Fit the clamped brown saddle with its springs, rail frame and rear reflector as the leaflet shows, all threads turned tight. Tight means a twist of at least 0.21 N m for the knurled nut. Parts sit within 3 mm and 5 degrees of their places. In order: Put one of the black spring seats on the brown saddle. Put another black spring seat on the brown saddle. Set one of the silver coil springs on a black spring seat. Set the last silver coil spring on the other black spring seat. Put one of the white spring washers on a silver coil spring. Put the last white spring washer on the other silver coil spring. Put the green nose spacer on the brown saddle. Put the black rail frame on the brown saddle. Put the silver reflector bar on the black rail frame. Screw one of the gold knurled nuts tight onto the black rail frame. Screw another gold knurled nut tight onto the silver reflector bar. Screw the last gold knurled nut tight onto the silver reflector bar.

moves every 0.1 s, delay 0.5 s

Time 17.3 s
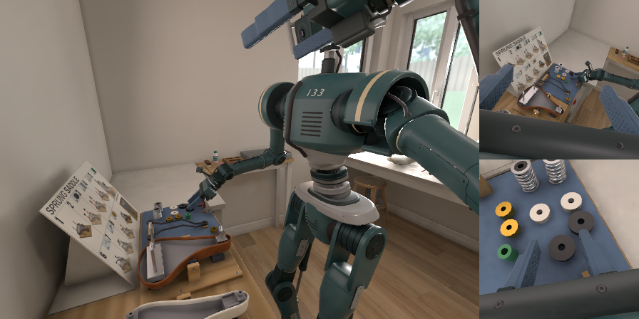C516 R442613471424564484480500598050e545573523 L512482341433533566571502571110e577533298

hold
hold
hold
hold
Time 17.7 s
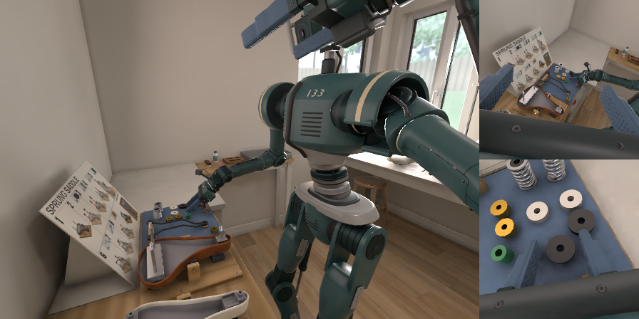C516 R441615471424564484480500598050e545574522 L512482341433533566571502571110e577533298

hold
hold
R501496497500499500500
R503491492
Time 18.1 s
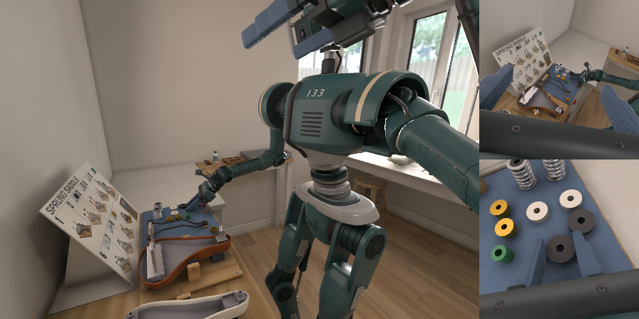C516 R441615471424564484480500598034e545574522 L512482341433533566571502571110e577533298

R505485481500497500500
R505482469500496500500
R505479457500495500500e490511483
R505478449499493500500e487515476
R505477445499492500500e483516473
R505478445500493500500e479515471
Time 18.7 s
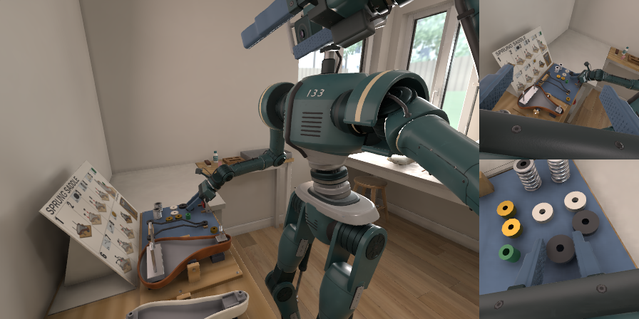C516 R442612469425564484479500598034e544573522 L512482341433533566571502571110e577533298

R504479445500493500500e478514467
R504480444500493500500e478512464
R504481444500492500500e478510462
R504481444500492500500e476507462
